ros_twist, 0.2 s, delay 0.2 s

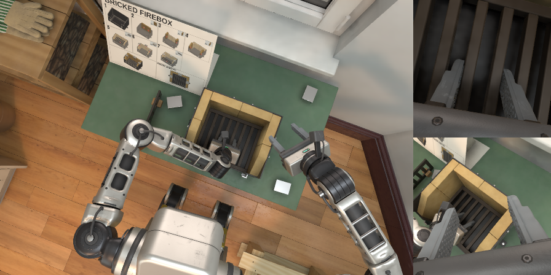R 479 -140 392, 45 54 -72, 76 -64 0, 60. L 446 -12 41, 54 0 -84, 0 -100 0, 43. Base. Camera 326 20 1184, 9 4 -100, 36 -93 -1

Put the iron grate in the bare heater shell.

right_twist: {linear: {x: -0.048, y: -0.059, z: -0.121}, angular: {x: -0.06, y: 0.03, z: 0.30}}
right_gripper: {position: 0.062}
left_twist: {linear: {x: 0.007, y: 0.000, z: -0.005}, angular: {x: -0.02, y: 0.03, z: -0.02}}
left_gripper: {position: 0.058}
cmd_vel: {linear: {x: 0.000, y: 0.000}, angular: {z: 0.00}}
